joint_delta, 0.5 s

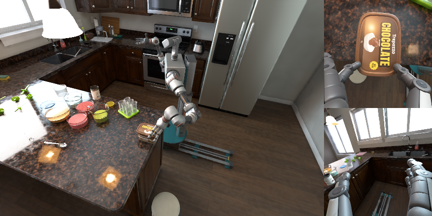R joints 11 51 54 122 -106 75 -89, 472 -518 367, 99 10 -7, 9 -99 -7, 126, tips 0 -75 145, 23 74 147, 0 74 147, -23 74 147. L joints -47 50 90 90 -94 109 -147, 215 714 110, 43 -16 -89, -34 -94 0, 73, tips 0 44 144, 23 -101 131, 0 -46 145, -23 -101 131. Torso joints 676. Base. Camera 214 1554 1005, -3 -78 -63, -100 1 4

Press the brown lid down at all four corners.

R502503497499499499502500 L512527469516504486548499t500501501i500498498m500503502r500498498 T499 B500500500
